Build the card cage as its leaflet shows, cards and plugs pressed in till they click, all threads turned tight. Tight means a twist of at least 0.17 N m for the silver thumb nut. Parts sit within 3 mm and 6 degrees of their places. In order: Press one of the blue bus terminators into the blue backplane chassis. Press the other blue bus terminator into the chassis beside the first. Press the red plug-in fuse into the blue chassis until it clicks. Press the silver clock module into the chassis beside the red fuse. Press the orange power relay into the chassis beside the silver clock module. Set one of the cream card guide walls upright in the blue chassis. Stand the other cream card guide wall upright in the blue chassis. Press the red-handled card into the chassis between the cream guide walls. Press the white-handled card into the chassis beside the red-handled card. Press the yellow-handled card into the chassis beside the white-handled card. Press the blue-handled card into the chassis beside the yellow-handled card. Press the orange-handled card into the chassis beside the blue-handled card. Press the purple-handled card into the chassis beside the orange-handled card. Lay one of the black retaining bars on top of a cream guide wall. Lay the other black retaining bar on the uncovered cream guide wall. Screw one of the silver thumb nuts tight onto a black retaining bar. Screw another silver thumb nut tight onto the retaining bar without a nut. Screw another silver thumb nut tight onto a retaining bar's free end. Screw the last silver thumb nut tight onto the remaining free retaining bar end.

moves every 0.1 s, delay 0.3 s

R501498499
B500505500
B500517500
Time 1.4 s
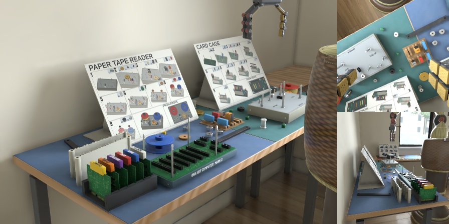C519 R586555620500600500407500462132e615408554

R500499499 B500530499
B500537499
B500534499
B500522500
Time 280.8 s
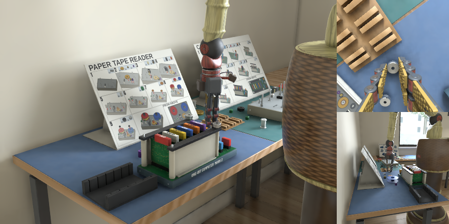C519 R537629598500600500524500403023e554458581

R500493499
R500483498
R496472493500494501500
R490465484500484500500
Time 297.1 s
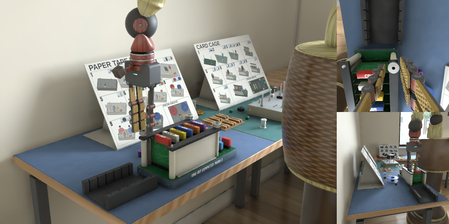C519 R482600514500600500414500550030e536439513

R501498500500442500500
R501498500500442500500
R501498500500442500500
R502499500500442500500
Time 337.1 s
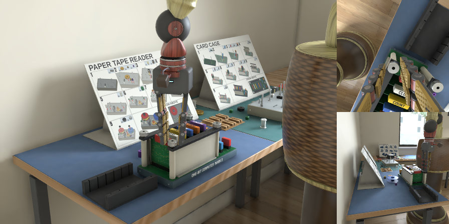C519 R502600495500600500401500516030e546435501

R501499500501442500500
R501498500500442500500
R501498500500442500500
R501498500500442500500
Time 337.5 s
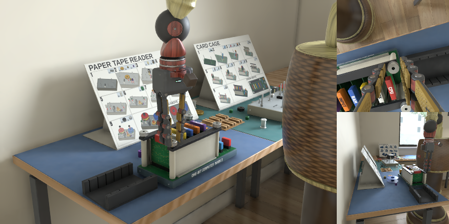C519 R502599495500600500429501430030e546435501

R502499500500442500500
R502499500500442500500
R501498500500443500500
R501498500500443500500
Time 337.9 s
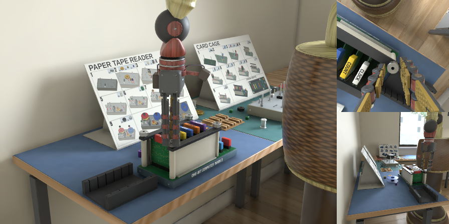C519 R502599495500600500505500400030e546435501

R501498500500442501500
R502499500500442501500
R502498500500442500500
R502498500501442500500
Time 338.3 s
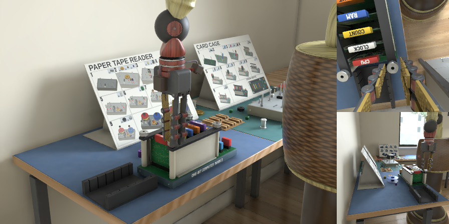C519 R502600495500600500577500436030e546435501

R501498500501442500500
R502498500500442500500
R501498500500442500500
R502498500500442500500
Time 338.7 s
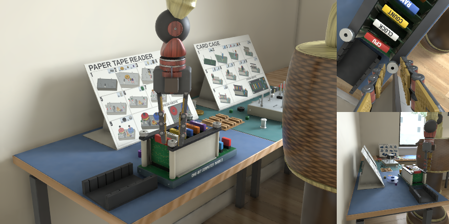C519 R502599495500600501599500514030e546435501

R502499500500442500490
R502499500500442500500
R501498500500446500500
R501498500500466500500
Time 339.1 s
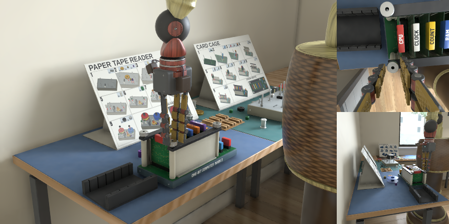C519 R502599495500600500556500583030e546435501

R501498500500490501500
R502498500500521501500
R501498500500544500496
R501498500499556500500
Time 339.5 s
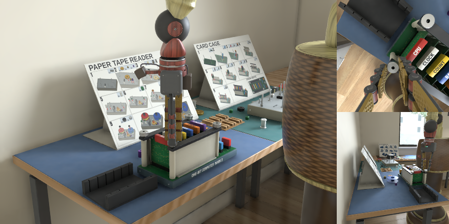C519 R502600495500600500510500600023e546435501

R501498500499558500500
R502498500500558501500
R502498500500558500500
R502498500500558500500
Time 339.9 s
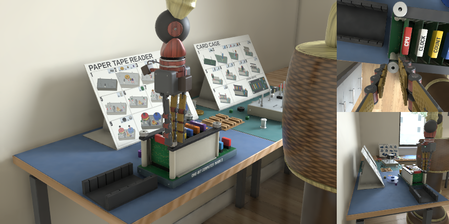C519 R502600495500600500573500569023e546435501

R502498500499558500500
R502498500500558500500
R502498500499558500500
R502498500499558500500
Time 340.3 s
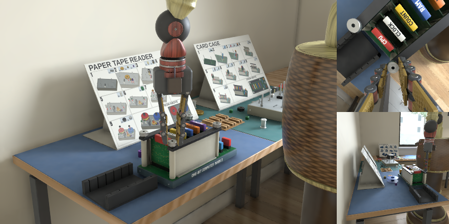C519 R502600495500600500600500493023e546435501

R502498501499558500500
R502498500500558500500
R503498500500558500500
R503498500499558500500
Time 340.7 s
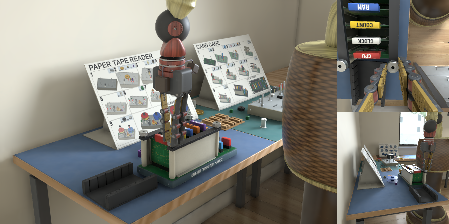C519 R502600495500600500562500421023e546435501

R503498500499558500500
R503498500499558500500
R503498500499557500500
R503498500499558500500
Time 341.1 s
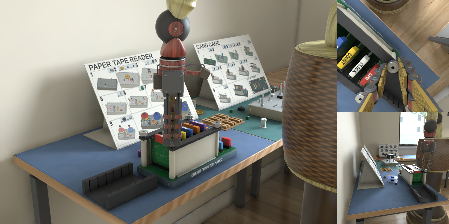C519 R502600495499600501483500401023e546435501

R502498500499558500500
R502498500499558500500
R502498500499558500500
R502498499499558500500
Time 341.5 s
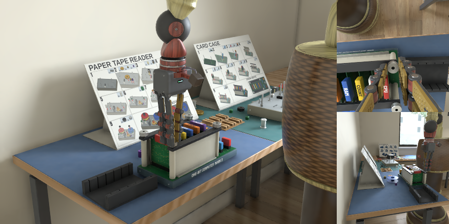C519 R502600495500600501416500446023e546435501

R502498499500558500500
R502498499500558500500
R502498499500558500500
R502498499499558500500
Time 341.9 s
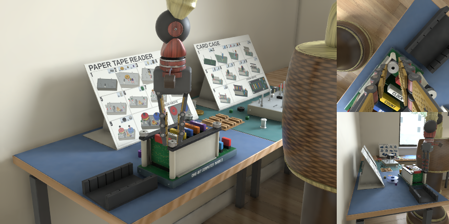C519 R502600495500600500401500516023e546435502

R502498500499554501500
R502498500500535500500
hold
R502498500500502500500
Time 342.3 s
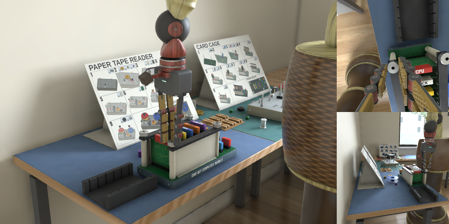C519 R502600495500600500453500588023e546435501

hold
hold
R502498500500500500510
R502498500500499500507
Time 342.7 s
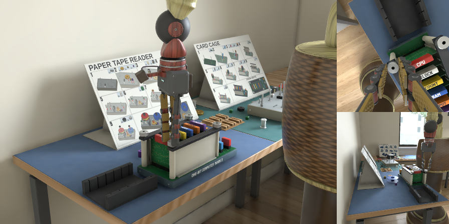C519 R502600495500600500464500593023e547435501

hold
hold
R501498500500500500500
hold
R500498500500496500500
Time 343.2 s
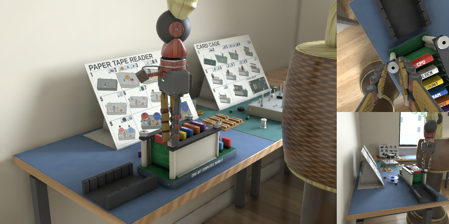C519 R502600495500600500463500593029e547435501

R501498500500477500500
R501498500500456500500
R501499501500444500500
R501498501500442500500
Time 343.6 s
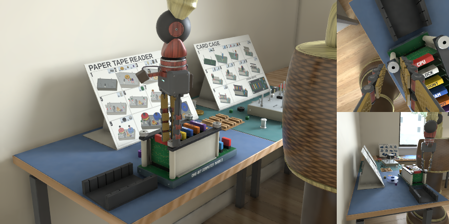C519 R502600495500600500459500591030e546435501

R501498500500442500500
R501498500500442500500
R501499500500442500500
R501498501500442500500
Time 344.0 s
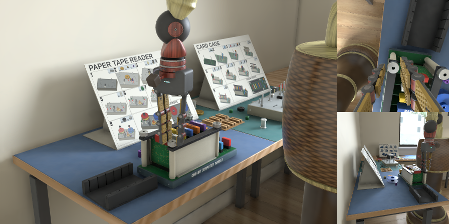C519 R502600495500600500406500535030e546435501

R501498501500442500500
R501498500500443500500
R501498500500443500500
R501498500500442501500
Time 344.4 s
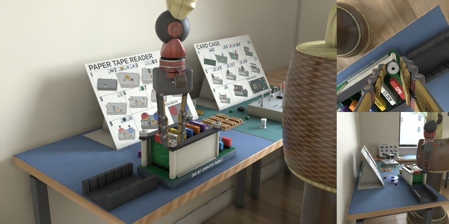C519 R502600495500600500411500454030e546435502

R501498500500442501500
R502499500501442500500
R501498500501442500500
R501498500500442500500
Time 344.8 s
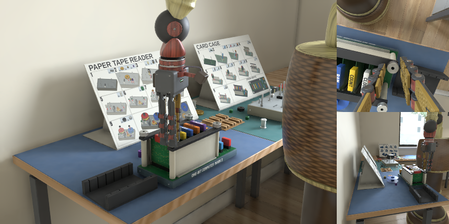C519 R502600495500600500474500404030e546435502

R501498500500442500500
R502499500500442500500
R502499500500442500500
R502498500500442500500
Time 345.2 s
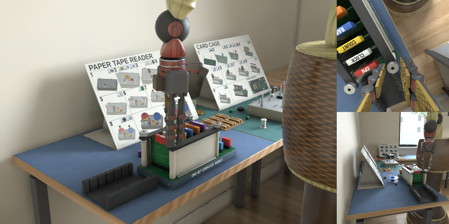C519 R502600495500600500545500410030e546435501

R501498500501442500500
R501498500501442501500
R502498499500443500500
R502498500500443500500
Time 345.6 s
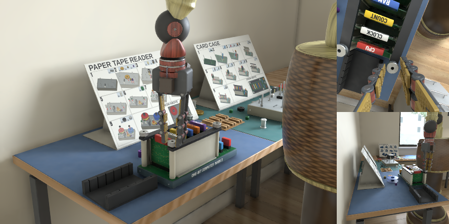C519 R502600495500600500599500483030e546435501

R502498500500442500500
R502499501500442500490
R502499500500442500500
R502499500500446500500
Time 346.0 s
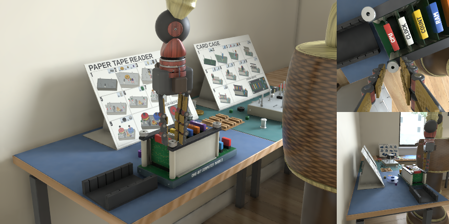C519 R502600495500600500579500561030e546435501

R502498500500465500500
R501498500500490500500
R501498500500521500500
R501498500500544501500
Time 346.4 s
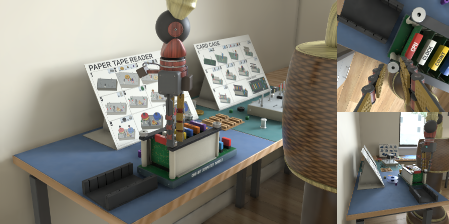C519 R502600495500600500513500599025e546435501

R501498500500556501496
R501498500500558500500
R501498500499558500500
R501498501499558500500
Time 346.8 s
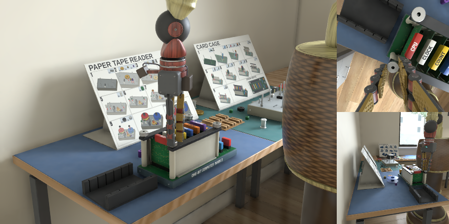C519 R502600495500600500547500588023e546435501

R501498501500558500500
R501498501500558500500
R502498501500558500500
R502498501500558500500
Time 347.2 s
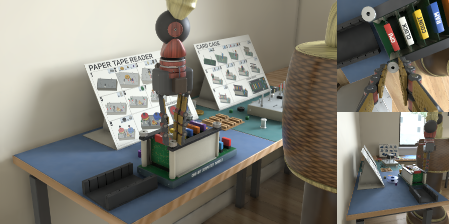C519 R502600495500600500597500524023e546435501

R502498501500558500500
R502498501500558500500
R502498500500558500500
R503498500500558500500
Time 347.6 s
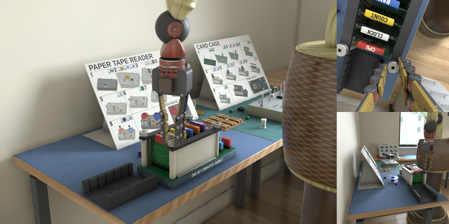C519 R502600495500600500583500444023e546435501

R503498500499558500500
R503498500499558500500
R503498500499558500500
R503498500500558500500
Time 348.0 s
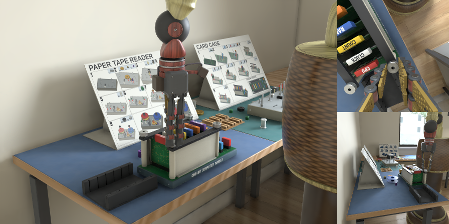C519 R502600495500600501515501401023e546435501

R503498500499558500500
R503498500499558500500
R502498500499558500500
R502498500500558500500
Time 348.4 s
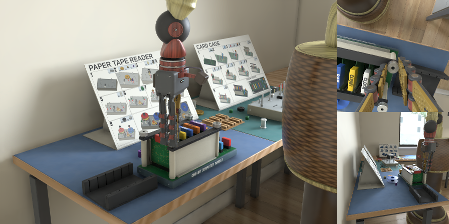C519 R502600495500600501437501423023e546435501

R502498499500558500500
R502498499499558500500
R502498499499557500500
R502498499500557500500
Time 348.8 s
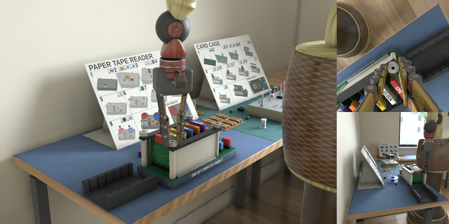C519 R502600495500600501400500495023e546435501

R502498499500558500500
R502498499500555500500
R502498500500535501500
R502498500500513500500
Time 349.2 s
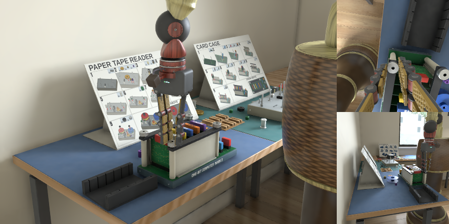C519 R502600495500600501429500570023e546435501

R502498500500502500500
hold
hold
R502498500500499500510
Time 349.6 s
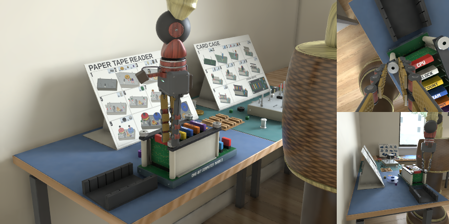C519 R502600495500600501464500593023e546435501

R502498500500499500507
hold
hold
hold
hold
